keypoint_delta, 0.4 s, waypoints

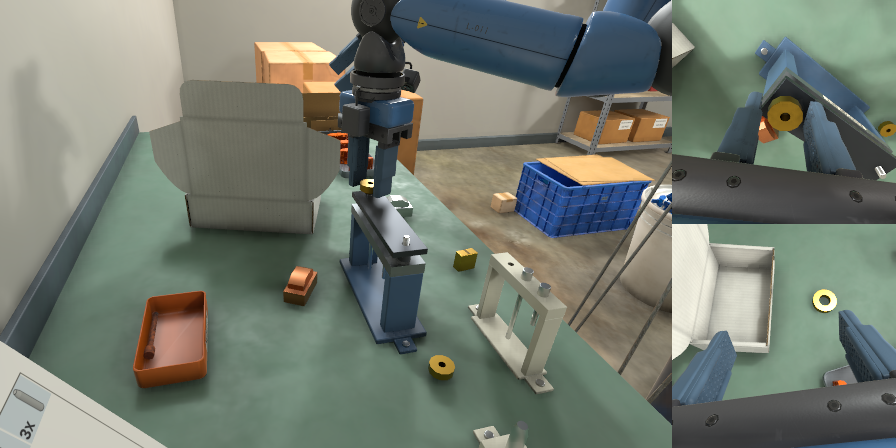R 14 147 839, -72 69 4, -11 -17 98, 94. L 57 247 569, 0 100 -1, 66 -1 -75, 39. Base. Camera 399, 2 49 87, 100 -3 0

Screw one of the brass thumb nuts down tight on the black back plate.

R500500500 L500500499522500547481500454
